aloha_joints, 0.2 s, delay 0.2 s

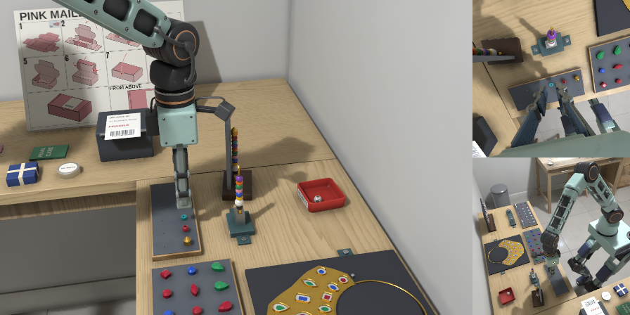R joints 16 32 36 103 -23 53 37, 502 96 71, -1 -1 -100, -11 -99 1, 22. Torso joints 322. Base. Camera 404 -637 594, 22 82 -52, 96 -27 -2
[0.286, 0.555, 0.636, 1.798, -0.406, 0.933, 0.643, 0.16, 0.322, 0.000, 0.000, 0.000]

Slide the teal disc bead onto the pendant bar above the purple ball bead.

[0.275, 0.574, 0.622, 1.817, -0.421, 0.896, 0.656, 0.16, 0.322, 0.000, 0.000, 0.000]
